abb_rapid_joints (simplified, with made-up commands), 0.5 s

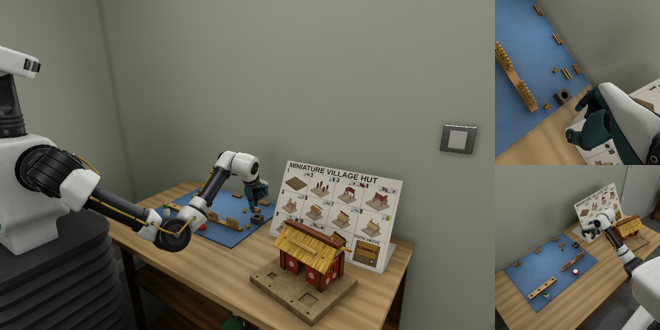R joints 38 29 89 39 -89 -22, 579 -384 130, 1 -8 -100, 92 38 -2, 22, tips 15 21 124, 15 73 125, 6 43 74, -10 40 66, -22 39 60. Torso joints 322. Base. Camera -269 -998 665, 75 57 -33, 59 -81 -5
MoveAbsJ [37.9,29.0,89.1,38.6,-89.4,-21.7], v10, fine, tool0;
g_MoveTo 21.9;
Set_thumb [14.7,21.1,124.1];
Set_index [15.1,72.9,125.1];
Set_middle [6.1,43.2,73.7];
Set_ring [-9.7,39.8,66.0];
Set_little [-21.5,39.1,59.8];
Set_torso [322.0];
Set_base [0.0,0.0,0.0];

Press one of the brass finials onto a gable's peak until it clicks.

MoveAbsJ [36.9,22.4,80.7,39.1,-82.9,-29.6], v200, fine, tool0;
g_MoveTo 22.0;
Set_thumb [14.8,21.2,124.1];
Set_index [14.9,73.2,125.1];
Set_middle [6.1,43.3,73.9];
Set_little [-21.0,38.6,59.2];
